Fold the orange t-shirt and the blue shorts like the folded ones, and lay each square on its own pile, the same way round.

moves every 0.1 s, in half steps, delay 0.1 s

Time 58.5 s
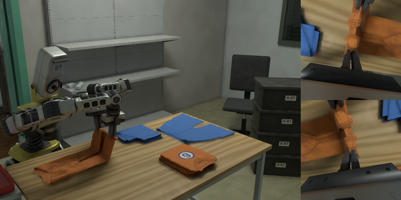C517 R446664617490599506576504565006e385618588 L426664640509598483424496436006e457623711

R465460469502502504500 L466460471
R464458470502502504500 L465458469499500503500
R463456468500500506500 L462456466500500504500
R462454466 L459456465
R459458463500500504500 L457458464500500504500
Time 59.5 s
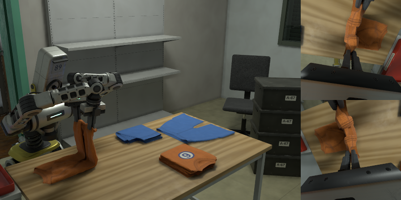C517 R423646596483598507576509564006e365607571 L402646619503599483424491436006e444609683

R449520456500500504500 L449522454500500504500
R453530459500500504500 L452530457
R456536462500502504500 L458536461500500504500e479506459
R461538464500502504500 L459540465500500504500e480508463
R465538467500500504500 L463538468500502504500e483512464
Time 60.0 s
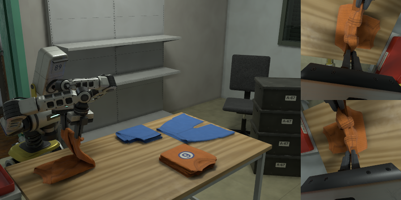C517 R410654585479597508576511564006e353610560 L390654608499599484424489436006e438610670

R465538469500500504500 L465538469
R465536469502500504500 L465536469499500503500
R464532470502500504500 L464534470498500505500
R464532470500500504500 L465532469
R465532469500500504500 L465532469500500504500
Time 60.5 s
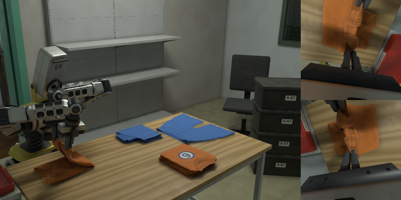C517 R401664576476597508576514564006e345616553 L380664599496599483424486436006e432614660

R465534469e465514484 L464532470
R465534469501500502500 L466534471499500503500
R469536472500500504500 L470538474499500503500
R473540477 L472540475
R476542479499502503500 L476540479499500503500
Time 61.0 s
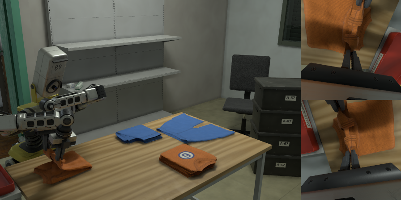C517 R392674568473596508575516564006e336621548 L371674592494598483425485436006e426619652

R480540482501502502500 L480540482500502504500e487516484
R486540488501500502500 L486540486
R492538490499500503500 L490540491
R495536493499500503500 L494538496499500503500
R497532497501500502500 L498532496
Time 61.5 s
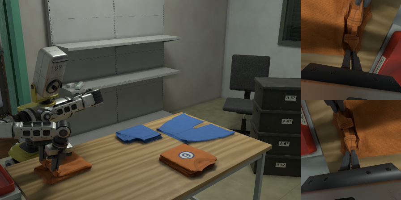C517 R388684565471595509575517564006e334626546 L368685588492598484424483437006e423624648

R499518498 L499518498
hold
hold
hold
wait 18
R502482504e500486504 L503482501
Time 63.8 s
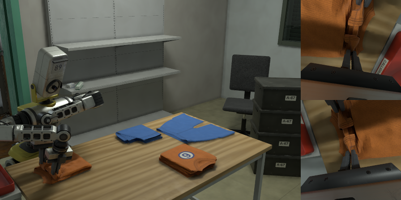C517 R388687565471595509575517564006e334627546 L368687588491598483425483437006e423625648

R505464507499500498500e500478506 L507462506499500498500
R512452512 L514450512
R519448516499500498500 L518448517501500497500
R530446525499500498500 L528446525501500497500
R537446532500500496500 L535446533
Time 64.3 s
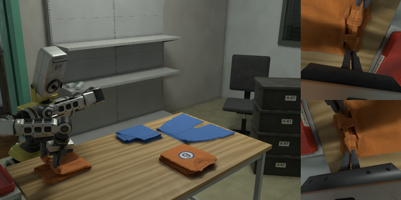C517 R391676568472596508575516564006e337621549 L371676591493598484424484437006e426619652

R544450538500500496500 L544450538498500496500
R548454543500498496500e544468527 L548454543500500496500
R549458545498498496500 L551458544500500496500
R551460544498500496500 L551460544500500496500e531478550
R547460541500500496500 L547460541500498496500
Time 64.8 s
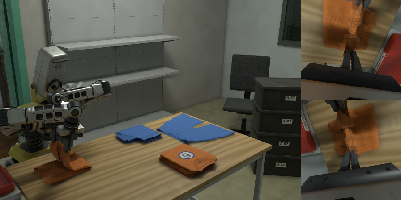C517 R404663579475597508575514564006e349614556 L383663602496598483424486437006e436613665

R545460540500500494500 L545458540500498496500
R544460538 L544460538
R544462538500500496500 L544462538501500497500
R545468540500500496500 L547468539500500496500
R545474540498500496500e538484540 L545474540500500496500
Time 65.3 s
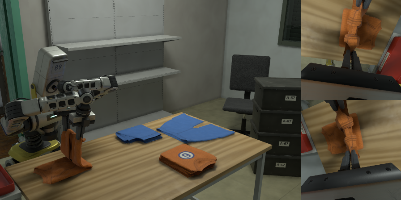C517 R416652590480598508576511564006e360609565 L396652613500599483424489436006e443610678

R544484538498500496500e538486540 L544482538501500497500
R542490534 L541490535501500497500
R536498530500500496500 L536498530501500497500
R530502526 L530502525
R510500509 L510500509
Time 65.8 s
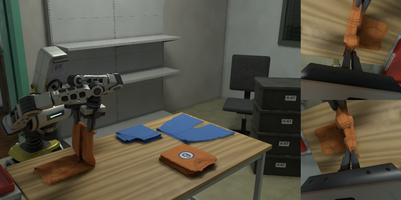C517 R427649600483598507576509564006e370608574 L407649623502599483424491436006e448611689

R490498491 L491498493
R475500476501500502500 L476500478e485488478
R469504472 L469506472501500502500e481488471
R464512470500500504500 L465512469
R460518467500500504500 L462518466499500503500
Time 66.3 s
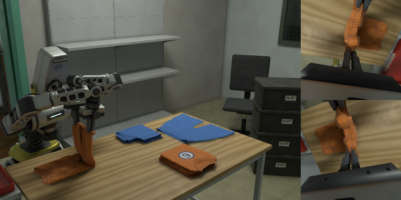C517 R424649596482598507576509564006e366608570 L403649620502599483424491436006e446610685

R461528464500500504500 L460526467500500504500
R462534466502500504500e465510469 L460534467500500504500
R463536468502500504500 L463538468500500504500
R464536470500502504500 L465538467
R465538467500502504500 L465536467500502504500
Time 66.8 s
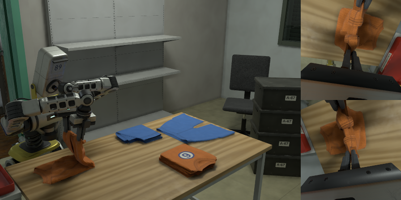C517 R412658586479597508576512564006e355612560 L392658610499599484424488436006e440612671

R464536465500500504500 L462536466500502504500
R459536465502500504500 L459536465500500504500
R459538465502500504500 L458538466
R459540465500500504500 L459540465499500503500
R462540466500500504500e466516481 L462542466498502505500e475516465
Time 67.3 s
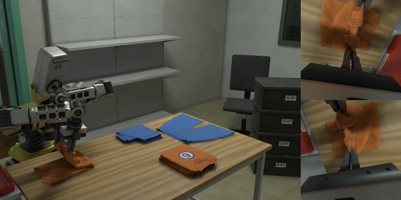C517 R402668577475596509576514564006e345618552 L381668600496599484424486436006e433617660

R466544471500500504500 L466544471
R472546475500500504500 L472546475500500504500
R477548481 L479548481
R485546485501500502500 L486546486499500503500
R492542490501500502500 L491542493499500503500
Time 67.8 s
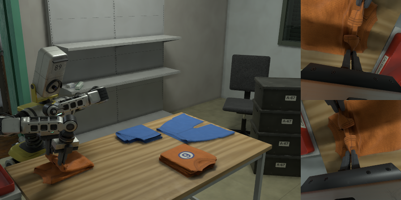C517 R394681570472596509575516564006e339624548 L374681593493598484425484436006e429623653

R496536495499502503500 L496536495
R497520499 L499520498
R500506500500500500500
L500500500
hold
